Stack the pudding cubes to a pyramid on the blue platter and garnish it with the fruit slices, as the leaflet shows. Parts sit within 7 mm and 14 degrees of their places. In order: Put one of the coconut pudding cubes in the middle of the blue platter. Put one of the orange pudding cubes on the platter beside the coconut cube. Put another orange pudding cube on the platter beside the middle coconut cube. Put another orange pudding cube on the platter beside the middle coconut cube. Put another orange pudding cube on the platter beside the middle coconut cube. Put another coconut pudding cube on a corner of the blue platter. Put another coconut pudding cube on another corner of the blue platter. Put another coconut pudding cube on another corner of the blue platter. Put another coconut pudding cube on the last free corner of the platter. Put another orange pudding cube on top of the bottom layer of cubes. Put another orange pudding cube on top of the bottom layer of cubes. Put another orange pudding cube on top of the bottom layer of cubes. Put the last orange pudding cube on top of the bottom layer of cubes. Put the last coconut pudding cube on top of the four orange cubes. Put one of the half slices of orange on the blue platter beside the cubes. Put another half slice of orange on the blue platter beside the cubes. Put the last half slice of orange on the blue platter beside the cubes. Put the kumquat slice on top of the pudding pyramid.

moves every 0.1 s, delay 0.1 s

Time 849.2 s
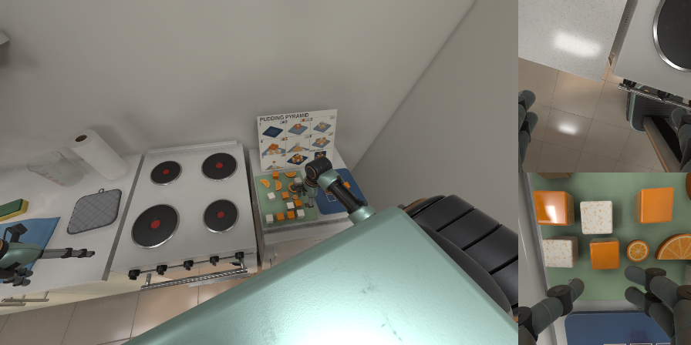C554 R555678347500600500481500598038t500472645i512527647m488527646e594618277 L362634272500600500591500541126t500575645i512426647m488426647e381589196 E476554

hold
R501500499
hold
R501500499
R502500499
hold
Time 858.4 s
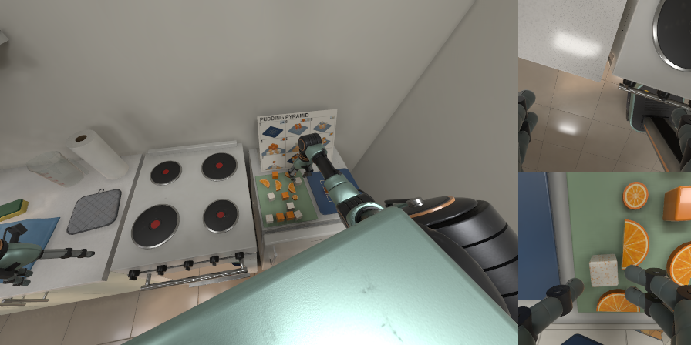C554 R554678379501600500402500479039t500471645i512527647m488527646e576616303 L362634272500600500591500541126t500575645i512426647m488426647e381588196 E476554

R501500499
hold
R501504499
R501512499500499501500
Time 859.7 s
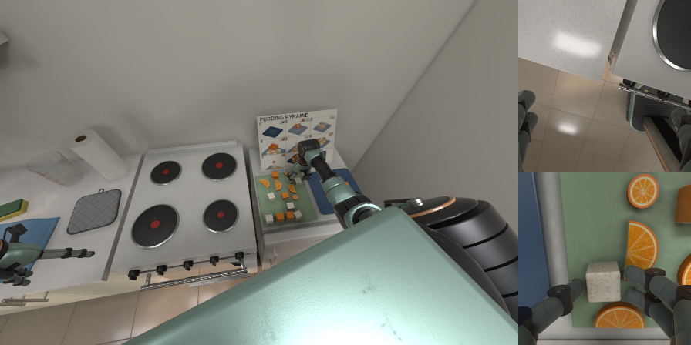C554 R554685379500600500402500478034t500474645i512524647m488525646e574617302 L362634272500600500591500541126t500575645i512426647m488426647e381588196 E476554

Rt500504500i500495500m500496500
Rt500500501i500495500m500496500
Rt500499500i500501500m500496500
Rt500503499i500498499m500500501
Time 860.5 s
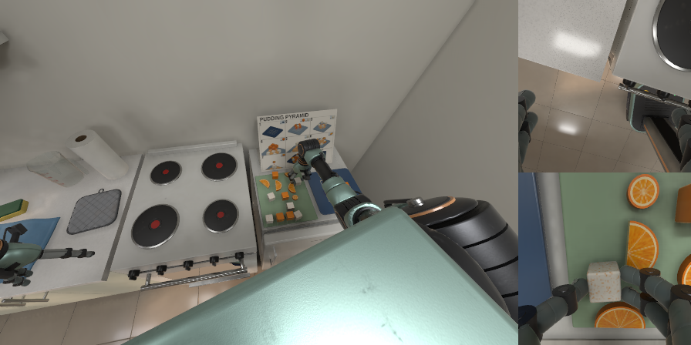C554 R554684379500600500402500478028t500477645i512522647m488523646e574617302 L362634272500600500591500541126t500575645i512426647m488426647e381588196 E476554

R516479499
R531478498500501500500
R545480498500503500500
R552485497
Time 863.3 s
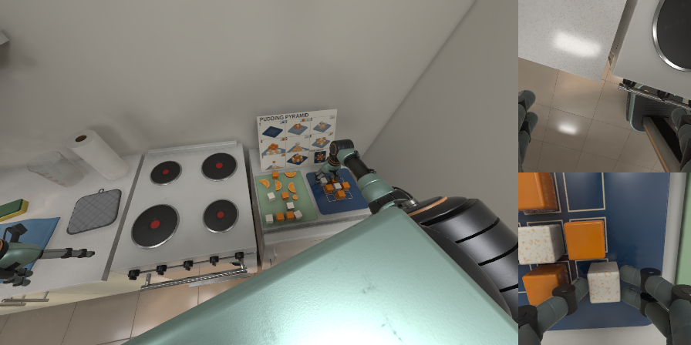C554 R587684378500600500401500485030t500476646i512523646m488524646e595608301 L362634272500600500591500541126t500575645i512426647m488426647e381589196 E476554

R498494499502500488500
R497493498502500485500t500499500i500502500
R497493498503500485500t500499500
R500495499502500490500
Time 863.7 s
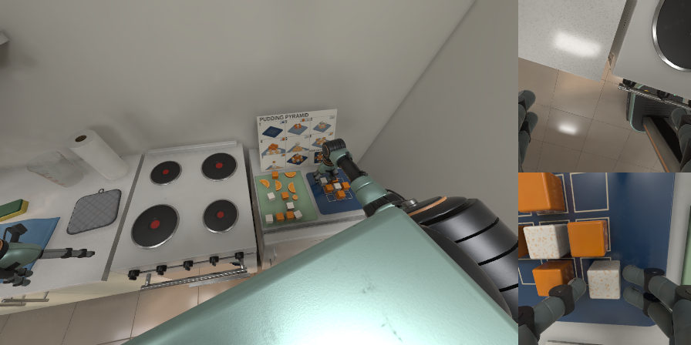C554 R587682378519598503403519485036t500473646i512526647m488526646e591612299 L362634272500600500591500541126t500575645i512426647m488426647e381589196 E476554

R505498500
R509499501
R511500501
R509500500
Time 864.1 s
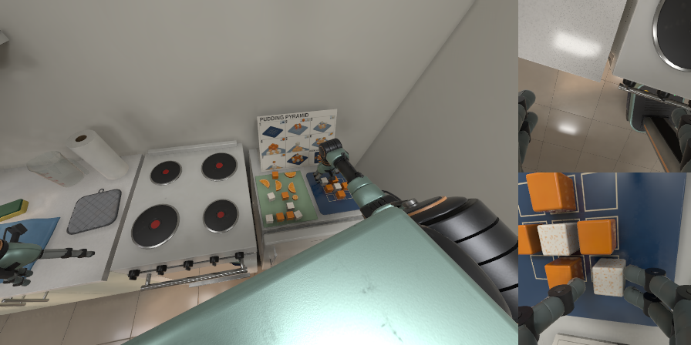C554 R589681379522597503404522485037t500473646i512526647m488526646e591611299 L362634272500600500591500541126t500575645i512426647m488426647e381589196 E476554

R506499500
hold
R501499499
hold
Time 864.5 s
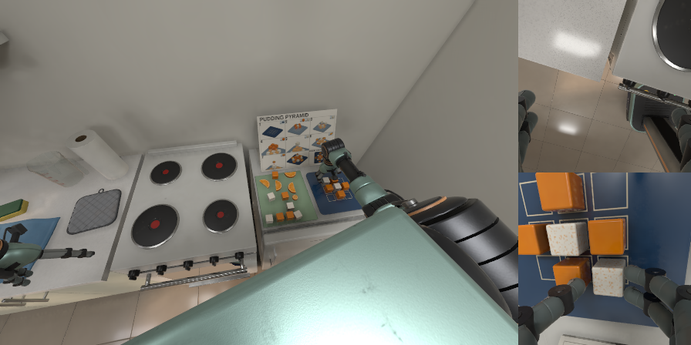C554 R591681379522597503404522485037t500473646i512526647m488526646e592611299 L362634272500600500591500541126t500575645i512426647m488426647e381589196 E476554

hold
R499491499t500499500i500501500m500501500
R495484498
R482482494500499501500
R468485488499498503500
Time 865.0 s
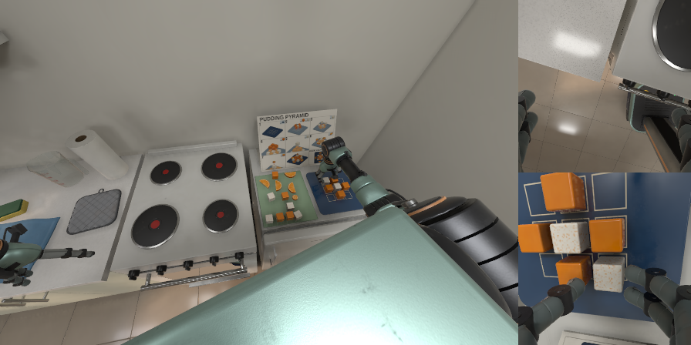C554 R589678378522597504404522485038t500472646i512527647m488527646e593611299 L362634272500600500591500541126t500575645i512426647m488426647e381589196 E476554

R454491484498496504500
R444495482498495505500
R440498481498494505500
R440499480498494506500
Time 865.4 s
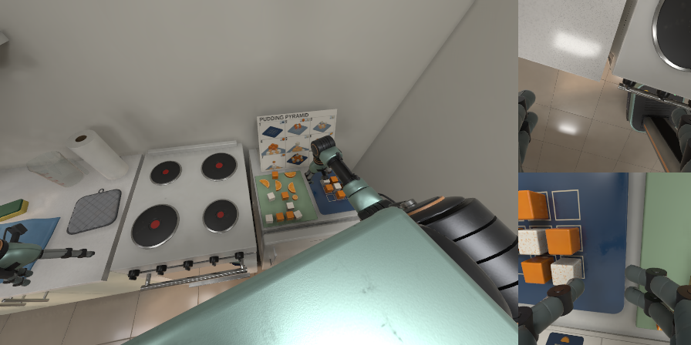C554 R569674372516599503404516479038t500472646i512527647m488527646e584617295 L362634272500600500591500541126t500575645i512426647m488426647e381589196 E476554

R441500480498494506500
R440500480498495506500
R440500481499495506500
R441501481499494506500
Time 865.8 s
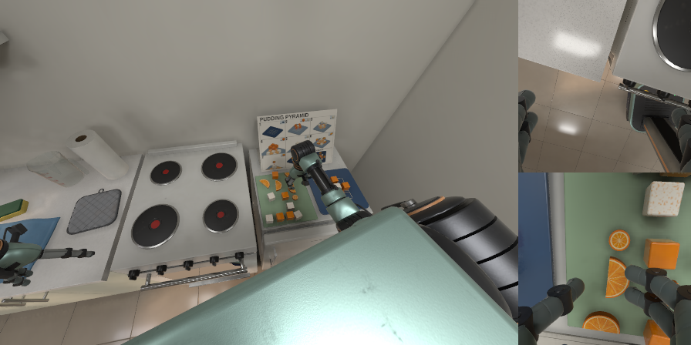C554 R543675364508600501405508471038t500472646i512527647m488527646e568624289 L362634272500600500591500541126t500575645i512426647m488426647e381589196 E476554

R446503482499495505500
R452505484499496504500
R466507488499497503500
R482507493500498502500
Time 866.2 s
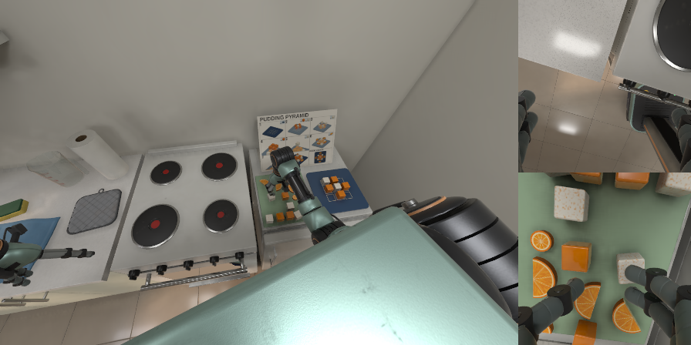C554 R522676357502600500407501464038t500472646i512527647m488527646e553626284 L362634272500600500591500541126t500575645i512426647m488426647e381589196 E476554

R494505497
R500502499500500501500
hold
hold
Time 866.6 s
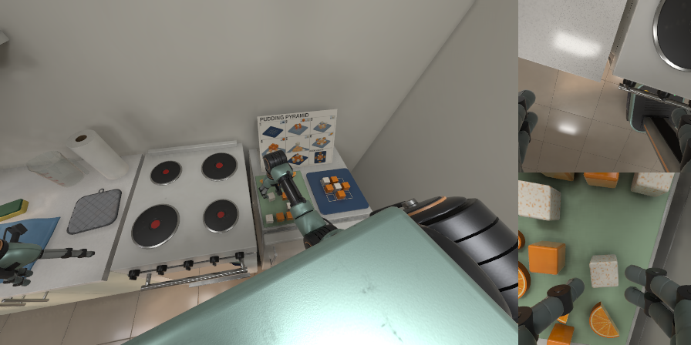C554 R518678356500600500407500463038t500472646i512527647m488527646e551626283 L362634272500600500591500541126t500575645i512426647m488426647e381589196 E476554

hold
hold
hold
R502499500
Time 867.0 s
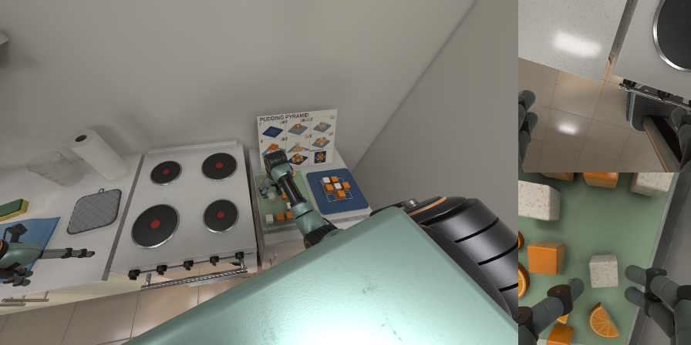C554 R518678356500600500407500463038t500472646i512527647m488527646e551626284 L362634272500600500591500541126t500575645i512426647m488426647e381589196 E476554

hold
hold
hold
R502508499
R502516499500499500500
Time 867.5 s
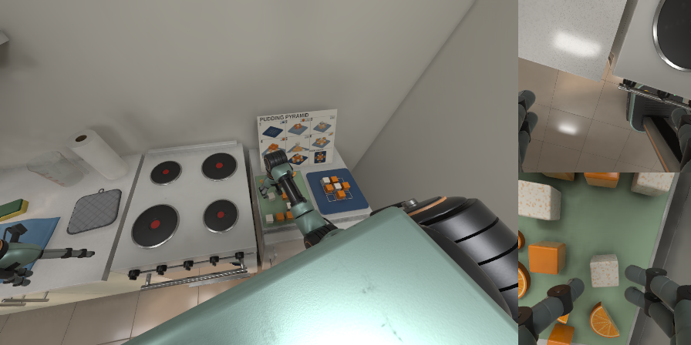C554 R518678356500600500407500463038t500472646i512527647m488527646e551626284 L362634272500600500591500541126t500575645i512426647m488426647e381589196 E476554

R501517499
R501513499
R501507499
hold
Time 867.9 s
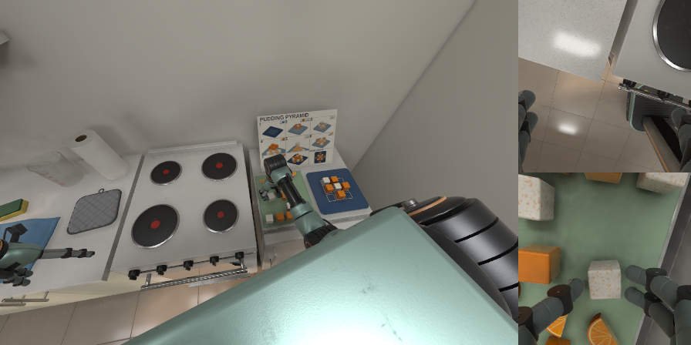C554 R519685356500600500407500462038t500472646i512527647m488527646e551626283 L362634272500600500591500541126t500575645i512426647m488426647e381589196 E476554

hold
hold
Rt500505500i500495500m500496500
hold
Rt500505500i500495500m500496500
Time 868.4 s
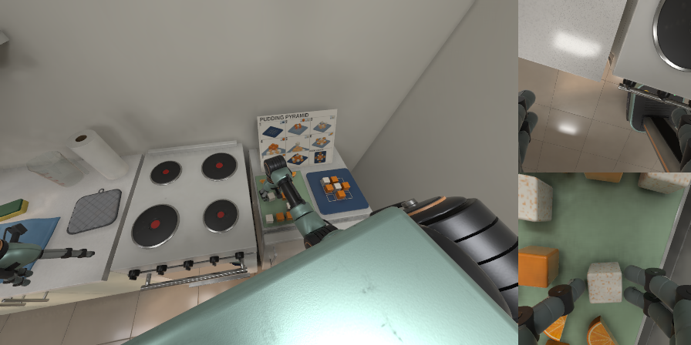C554 R519685356500600500407500462032t500475646i512524647m488524646e551626283 L362634272500600500591500541126t500575645i512426647m488426647e381589196 E476554

Rt500505500i500495500m500496500
Rt500501500i500499500m500495500
R501500500t500503499i500498499m500499500
Rt500504498i500497499m500499499
Rt500505498m500498499
R501495500t500504499
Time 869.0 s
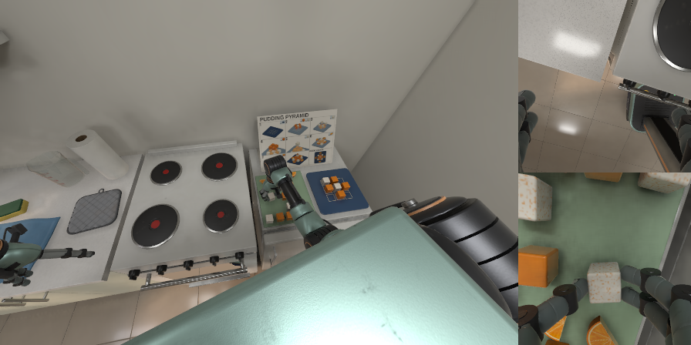C554 R519685356500600500407500462028t500477645i512522647m488523646e551626283 L362634272500600500591500541126t500575645i512426647m488426647e381589196 E476554

R501488500i500497499
R507478500500501500500
R516469499500502500500
R532469499500504500500
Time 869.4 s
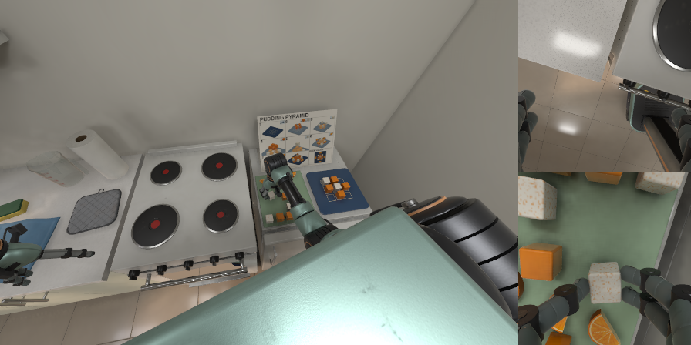C554 R519681356500600500407500463027t500478645i512522646m488523646e552626283 L362634272500600500591500541126t500575645i512426647m488426647e381589196 E476554

R549476499500505500500
R562486499500505500500
R566495499499505500500
R566499500499506500500
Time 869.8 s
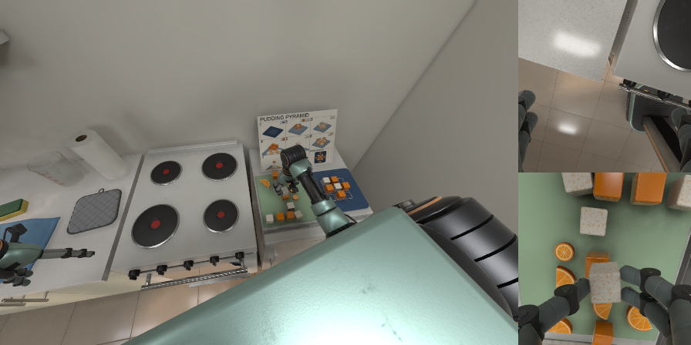C554 R540671356500600501405501469027t500478645i512522646m488522646e578623285 L362634272500600500591500541126t500575645i512426647m488426647e381588196 E476554

R567500500500506500500
R566501499500506501500
R565501499500506501500
R561502499500505500500
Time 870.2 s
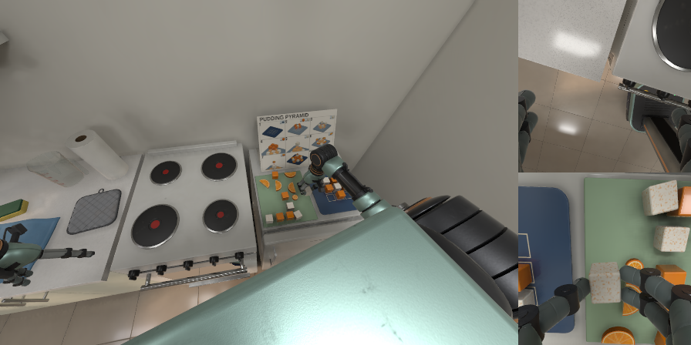C554 R567671356500600500402500478026t500479645i512522646m488522646e608606286 L362634272500600500591500541126t500575645i512426647m488426647e381589196 E476554

R556503499500504500500
R546506499500503500500
R529507500500502500500
R514506499
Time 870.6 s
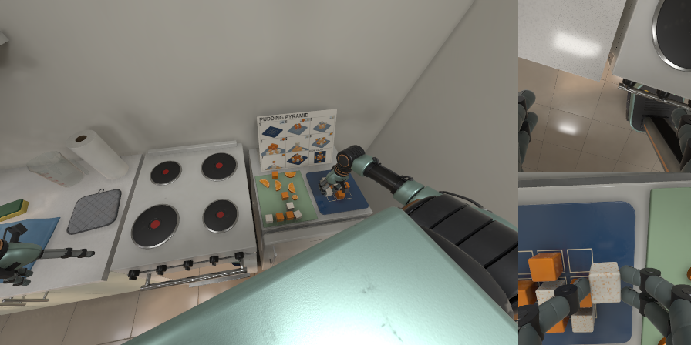C554 R588674356500600500401500483026t500479645i512522646m488522646e619592287 L362634272500600500591500541126t500575645i512426647m488426647e380589196 E476554

R506502499
hold
R500499499
hold
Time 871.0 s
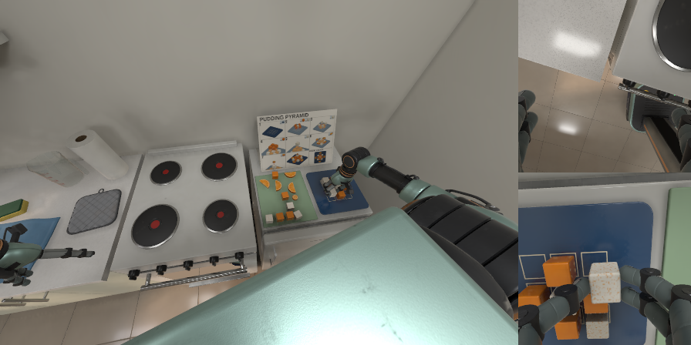C554 R591675356500600500401500484026t500479645i512522646m488522646e620592286 L362634272500600500591500541126t500575645i512426647m488426647e381589196 E476554

R500503499500501500500
R499511499
R499517499
R500518499
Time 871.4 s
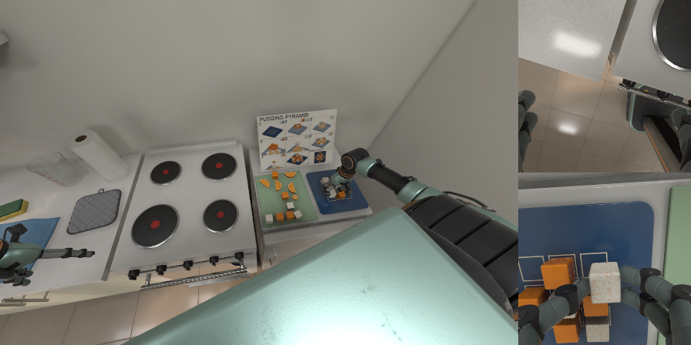C554 R590678356500600499401500485026t500479645i512522646m488522646e617596285 L362634272500600500591500541126t500575645i512426647m488426647e380589196 E476554

R500515500
R500511499
R501506499
hold
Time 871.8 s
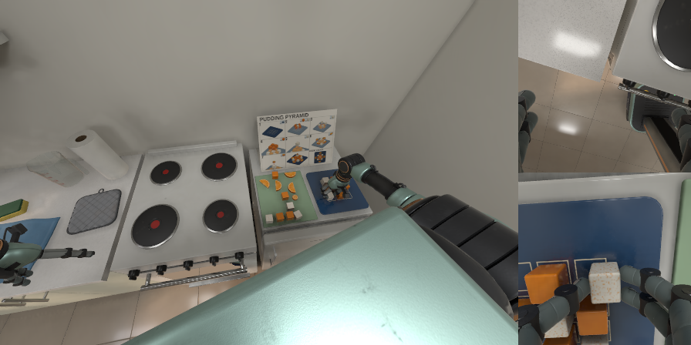C554 R590684356500600499401500485026t500479645i512522646m488522646e614601284 L362634272500600500591500541126t500575645i512426647m488426647e381589196 E476554

hold
hold
R500500499t500501500i500499500
Rt500501500i500499500m500499500
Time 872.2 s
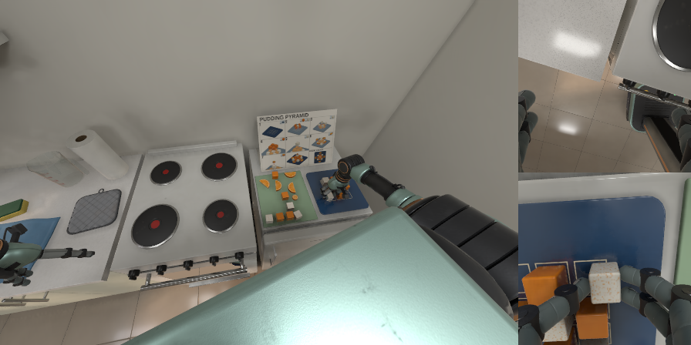C554 R590684356500600500401500485026t500478645i512522646m488522646e613601284 L362634272500600500591500541126t500575645i512426647m488426647e381589196 E476554

Rt500498500i500502500m500502500
R501499499500500499500t500497500i500503500m500503500
R499497499501500494500t500496500i500504500m500504500
R498494499502500488500
R496493499503500484500t500497500m500501500
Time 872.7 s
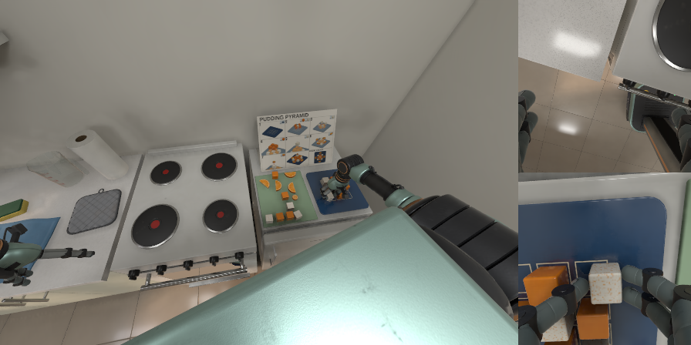C554 R590684356506600500401506484033t500475645i512525646m488525646e611603284 L362634272500600500591500541126t500575645i512426647m488426647e380589196 E476554

R497493499503500485500
R501495499502500491500
R506497500501500496500m500501500
R510499500
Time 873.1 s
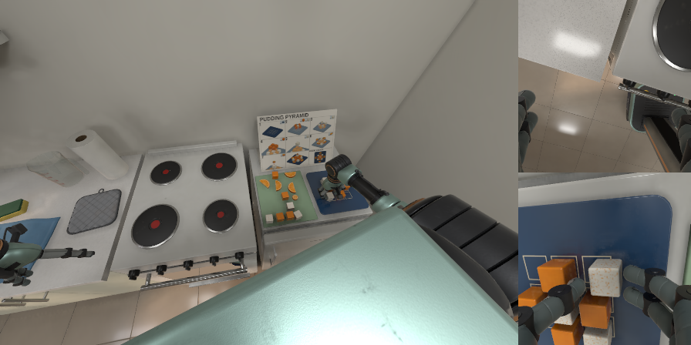C554 R591681357522597504404523485036t500473646i512526646m488526646e608607283 L362634272500600500591500541126t500575645i512426647m488426647e381589196 E476554

R511500501
R510500501
R507500500
R503499499
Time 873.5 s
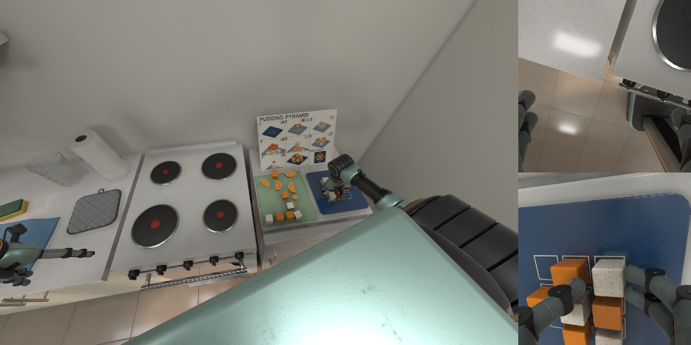C554 R594682357523597504404523485037t500472646i512526646m488527646e610605283 L362634272500600500591500541126t500575645i512426647m488426647e380589196 E476554

hold
hold
hold
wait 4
R498491498500501500500t500499500i500501500m500501500
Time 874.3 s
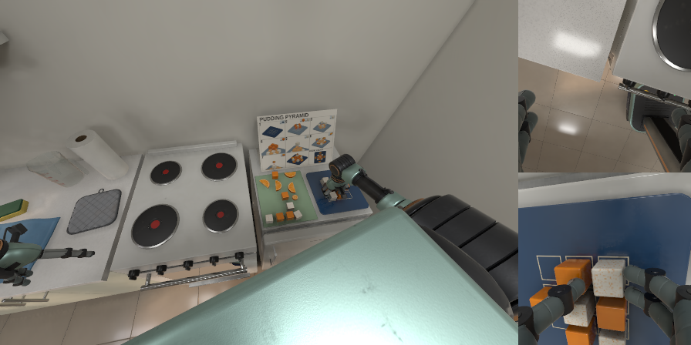C554 R594682357523597504404523485037t500472646i512526646m488527646e610605283 L362634272500600500591500541126t500575645i512426647m488426647e381589196 E476554

R494484497500503501500
R483482493501509502500
R470486488502516504500
R456491483503524506500
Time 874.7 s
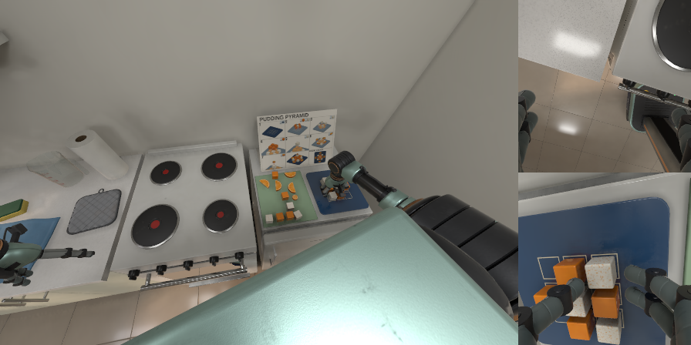C554 R587676354520598503402520497039t500472646i512527646m488528646e611604283 L362634272500600500591500541126t500575645i512426647m488426647e380589196 E476554

R447495479504530507500
R443498478504534507500
R445499479503534507500
R446500480501534507500
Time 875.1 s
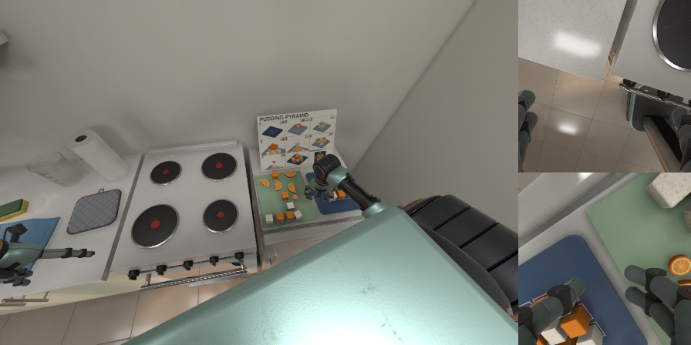C554 R565675346511599501410510542039t500472646i512527646m488528646e599615277 L362634272500600500591500541126t500575645i512426647m488426647e381589196 E476554

R448500480501534507500
R448500480500534507500
R447500479499535507500
R445501479498535507500
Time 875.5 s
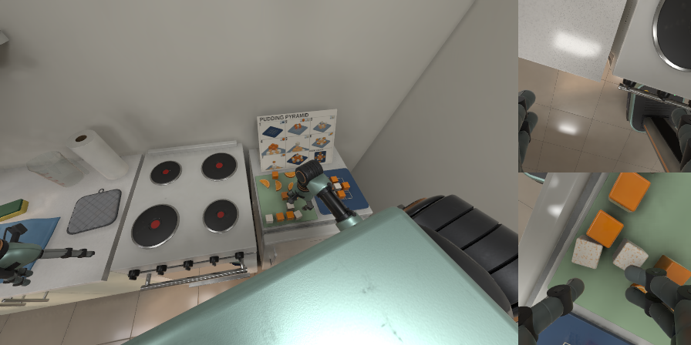C554 R542675338501600498440503580039t500472646i512527646m488528646e580625270 L362634272500600500591500541126t500575645i512426647m488426647e381589196 E476554

R445502478498534506500
R448503480497530505500
R454504482497526504500
R469506488498517503500
